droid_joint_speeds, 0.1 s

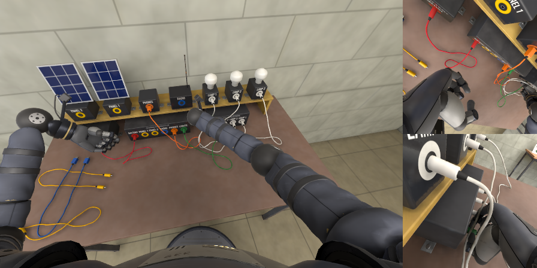R joints 52 -3 -65 50 5 -95 137, 642 -74 28, 33 3 -94, 12 -99 0, 0, tips 13 36 105, 18 57 108, 6 46 63, -10 44 55, -22 42 51. L joints 9 45 8 100 85 -98 94, 455 303 188, -1 -97 -25, -24 -24 94, 7, tips 17 -31 106, 18 -63 108, 6 -44 74, -10 -41 66, -21 -39 59. Torso joints 773. Base. Head 0 53. Camera 120 -2 656, 61 0 -79, 0 -100 0

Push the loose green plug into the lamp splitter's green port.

[0.01, 0.00, 0.00, -0.01, 0.01, 0.00, 0.00, 1.00, 0.000, 0.000, 0.000, 0.000, 0.000, 0.000, 0.000, 0.000, 0.000, 0.000, 0.000, 0.000, 0.000, 0.000, 0.000, -0.01, 0.00, 0.00, 0.01, 0.00, 0.00, 0.01, 0.93, 0.000, 0.000, 0.000, 0.000, 0.000, 0.000, 0.000, 0.000, 0.000, 0.000, 0.000, 0.000, 0.000, 0.000, 0.000, 0.001, 0.000, 0.000, 0.00, 0.00, 0.00]
